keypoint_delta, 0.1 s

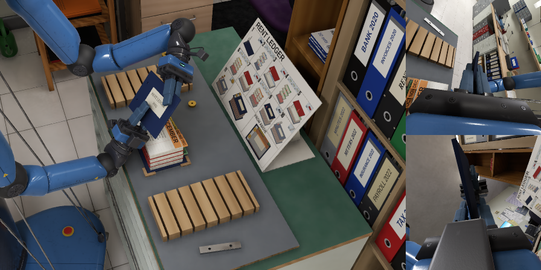R -99 1082 1037, 57 -74 36, 73 66 19, 28. L -40 1025 1010, -12 39 -91, -73 -66 -18, 9. Base. Camera 1309, 4 75 66, 100 -5 0

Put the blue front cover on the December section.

R507491504499500499499500499 L500500500507506501494494498 B500500500
